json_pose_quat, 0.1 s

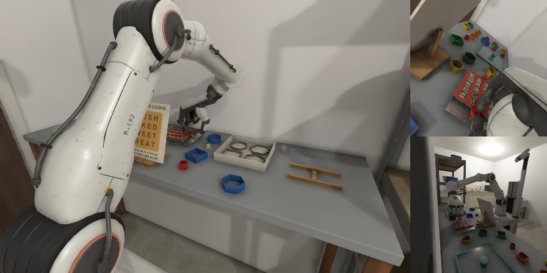R 661 168 853, 0 7 -100, 0 100 7, 3, tips 24 49 154, 26 83 157, 9 64 89, -14 61 80, -31 59 72. Base. Camera -25 -268 1189, 81 44 -39, 47 -88 -2
{"arm": {"position": [0.661, 0.168, 0.853], "rotation": [0.001, 0.002, -0.999, -0.033], "gripper": 0.003, "thumb": [0.024, 0.049, 0.154], "index": [0.026, 0.083, 0.157], "middle": [0.009, 0.064, 0.089], "ring": [-0.014, 0.061, 0.080], "little": [-0.031, 0.059, 0.072]}, "base": [0.000, 0.000, 0.000]}

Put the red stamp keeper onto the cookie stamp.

{"arm": {"position": [0.662, 0.168, 0.849], "gripper": 0.001, "thumb": [0.025, 0.058, 0.151], "index": [0.027, 0.074, 0.152], "ring": [-0.014, 0.061, 0.079]}}
